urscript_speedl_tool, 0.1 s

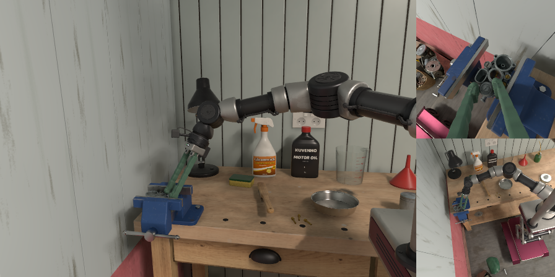R -119 352 867, -48 85 -23, -48 -3 88, 25. Camera 1356, -1 22 98, 100 3 0

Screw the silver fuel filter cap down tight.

speedl(in_tool([0.006, 0.000, -0.008, -0.05, -0.06, -0.03]), a=5)
rq_move(193)
